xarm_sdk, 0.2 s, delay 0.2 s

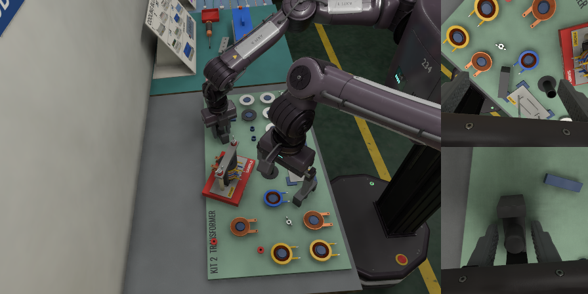R 628 -138 810, 0 0 -100, -94 -34 0, 40. L 478 193 1021, 0 0 -100, 71 -70 0, 110. Base. Camera 587 587 1659, 4 -61 -79, -100 4 -9
right.set_servo_cartesian([628.1, -138.0, 810.4, 179.9, -0.2, -70.3])
right.set_gripper_position(311)
left.set_servo_cartesian([477.8, 193.2, 1020.7, 179.9, 0.1, 45.5])
left.set_gripper_position(850)
base.move(0.0, 0.0, 0.0)

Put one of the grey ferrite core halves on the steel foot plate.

right.set_servo_cartesian([628.2, -138.6, 810.8, 180.0, -0.2, -70.3])
right.set_gripper_position(126)
left.set_servo_cartesian([477.9, 193.3, 1020.7, 179.9, 0.1, 45.5])
